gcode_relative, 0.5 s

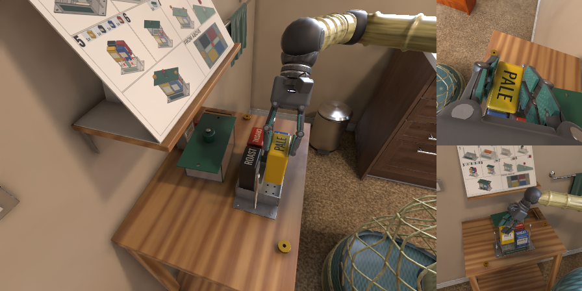R 608 203 218, -11 64 -76, 99 17 0, 46. Camera 541 567 581, 38 -59 -71, -87 -49 -7

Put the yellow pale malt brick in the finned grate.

G91 G1 X3.8 Y-3.2 Z-57.1 A0.0 B0.0 C0.0 S37.8
